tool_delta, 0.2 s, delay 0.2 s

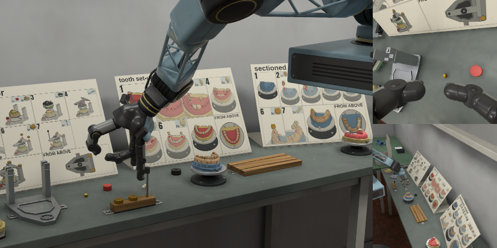R -220 486 1564, -67 74 8, 66 54 52, 24, tips 0 -25 158, 30 125 157, 0 22 160, -30 125 157. Camera 600, 0 25 97, 100 -1 0

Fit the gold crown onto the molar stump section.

R502484510485492530501t500500500i500500501m500500500r500500500
